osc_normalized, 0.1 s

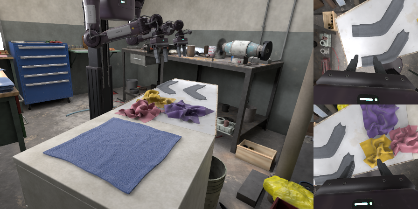R 450 -111 1021, 23 -3 -97, -19 -98 -1, 68. L 434 281 1022, 23 -4 -97, -36 -93 -4, 44. Base. Camera 911 -1131 1160, -40 85 -34, 90 44 4

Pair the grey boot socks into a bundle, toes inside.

[0.002, 0.042, -0.016, 0.012, 0.005, -0.048, 0.19, -0.022, 0.005, -0.010, 0.012, 0.013, -0.092, 0.19, 0.000, 0.000, 0.000]
